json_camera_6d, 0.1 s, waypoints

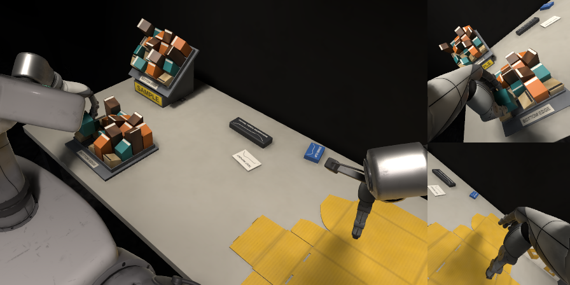R 302 136 732, -5 76 65, 60 -50 63, 104, tips 9 -10 133, 25 112 135, 6 113 135, -11 113 131. L -405 -75 1140, -5 76 65, -66 46 -59, 32, tips 14 -25 134, 26 -73 135, 7 -74 135, -11 -46 60. Base. Camera 830, 5 -76 -65
{"right": {"position": [0.302, 0.136, 0.732], "rotation": [-0.802, -0.418, 0.427, 0.596, -0.501, 0.628], "gripper": 0.104, "thumb": [0.009, -0.010, 0.133], "index": [0.025, 0.112, 0.135], "middle": [0.006, 0.113, 0.135], "ring": [-0.011, 0.113, 0.131]}, "left": {"position": [-0.405, -0.075, 1.140], "rotation": [0.746, 0.458, -0.483, -0.664, 0.458, -0.591], "gripper": 0.032, "thumb": [0.014, -0.025, 0.134], "index": [0.026, -0.073, 0.135], "middle": [0.007, -0.074, 0.135], "ring": [-0.011, -0.046, 0.060]}, "base": [0.000, 0.000, 0.000]}

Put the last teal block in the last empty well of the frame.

{"right": {"position": [0.302, 0.136, 0.732], "rotation": [-0.802, -0.417, 0.428, 0.596, -0.502, 0.627], "gripper": 0.104, "thumb": [0.009, -0.010, 0.133], "index": [0.025, 0.112, 0.135], "middle": [0.007, 0.113, 0.135], "ring": [-0.011, 0.113, 0.131]}, "left": {"position": [-0.406, -0.051, 1.161], "rotation": [0.735, 0.468, -0.490, -0.677, 0.460, -0.575], "gripper": 0.018, "thumb": [0.017, -0.059, 0.122], "index": [0.024, -0.056, 0.130], "middle": [0.006, -0.057, 0.128], "ring": [-0.011, -0.046, 0.060]}, "base": [0.000, 0.000, -0.001]}
